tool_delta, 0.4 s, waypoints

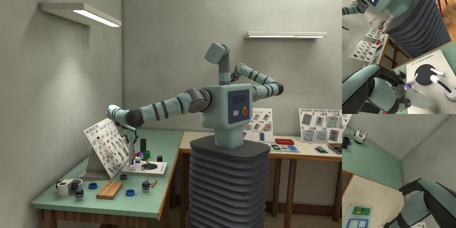R 415 206 2132, 0 100 0, -78 0 63, 81, tips 13 -10 103, 18 89 104, 3 90 105. L -224 459 1640, 1 100 0, -91 1 -42, 24, tips 11 -21 104, 20 -57 105, 6 -57 105. Base. Camera 631, 0 17 98, 100 -2 0

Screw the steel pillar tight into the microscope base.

R500500500t500500500i500500500m500500500 L499499500500501538505t500503499i499497500m500498500 B500500500
